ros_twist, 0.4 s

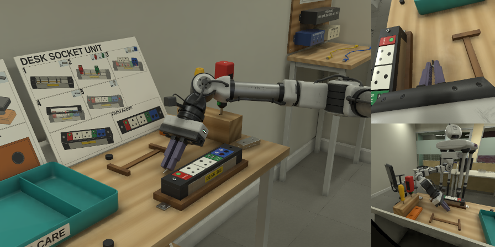R 711 299 819, -30 63 -72, 90 43 0, 8. Base. Camera -115 748 1281, 80 -48 -35, -51 -86 1

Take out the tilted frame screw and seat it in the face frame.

twist: {linear: {x: -0.005, y: -0.051, z: 0.113}, angular: {x: -0.71, y: 0.02, z: -0.17}}
gripper: {position: 0.006}
cmd_vel: {linear: {x: 0.000, y: 0.000}, angular: {z: 0.000}}
